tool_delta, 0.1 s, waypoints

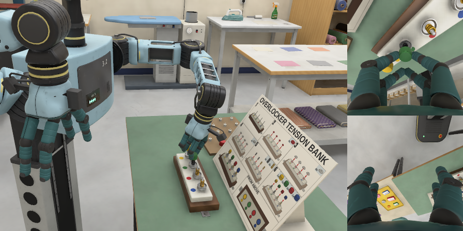R -190 312 481, 0 100 0, 28 0 96, 112, tips 19 -66 131, 19 66 131, -19 66 131, -19 -66 131. L 80 558 887, -22 97 14, -54 0 -84, 19, tips 18 18 130, 19 -17 130, -19 -6 128, -19 5 128. Base. Camera 660, 2 44 90, 100 -5 0

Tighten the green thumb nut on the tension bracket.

R501501499500500500500 L505487498529499605486t500488496i500518493m500511495r500489495 B500500500
